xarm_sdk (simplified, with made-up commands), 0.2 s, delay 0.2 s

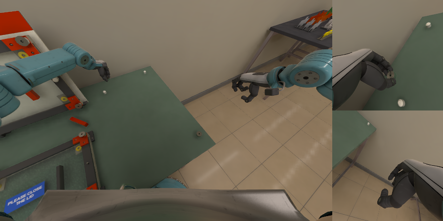R 493 -317 140, 0 0 -100, 95 31 0, 19, tips 17 24 106, 17 71 108, 6 44 74. L 697 352 73, 1 1 -100, -99 -15 -1, 18, tips 15 -30 124, 24 -64 125, 7 -62 126. Base. Head 0 55. Camera 161 0 500, 57 0 -82, 0 -100 0
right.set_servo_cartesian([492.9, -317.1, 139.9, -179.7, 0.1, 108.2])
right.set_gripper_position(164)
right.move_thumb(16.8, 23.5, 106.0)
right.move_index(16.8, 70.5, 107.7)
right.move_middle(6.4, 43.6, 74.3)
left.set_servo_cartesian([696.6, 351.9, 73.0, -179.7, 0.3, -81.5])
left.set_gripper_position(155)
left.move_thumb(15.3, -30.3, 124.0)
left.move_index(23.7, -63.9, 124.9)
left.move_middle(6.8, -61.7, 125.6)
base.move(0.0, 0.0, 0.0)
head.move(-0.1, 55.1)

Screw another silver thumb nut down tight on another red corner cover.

right.set_servo_cartesian([492.6, -317.0, 140.0, -179.7, 0.1, 108.2])
right.set_gripper_position(165)
right.move_thumb(16.7, 23.6, 105.9)
right.move_index(16.6, 71.1, 107.6)
right.move_middle(6.4, 43.6, 74.4)
left.set_servo_cartesian([613.0, 318.7, 94.2, -180.1, 0.3, -79.0])
left.set_gripper_position(26)
left.move_thumb(16.1, -41.8, 120.7)
left.move_index(22.7, -57.9, 123.2)
left.move_middle(6.0, -55.5, 122.9)
base.move(-0.2, 0.1, 0.0)
head.move(0.1, 55.0)
